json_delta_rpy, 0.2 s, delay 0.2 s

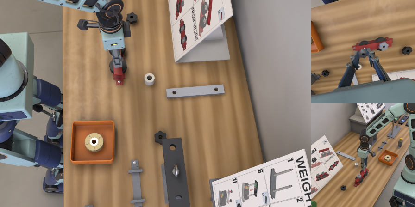R 376 60 96, 1 -1 -100, -6 100 -1, 29. Base. Camera 426 -569 1183, 5 39 -92, 100 -10 1

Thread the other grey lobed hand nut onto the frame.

{"arm": {"position": {"x": 0.0, "y": 0.6, "z": -1.1}, "rotation": {"roll": 0.0, "pitch": 0.1, "yaw": 0.7}, "grip": 0.14}}
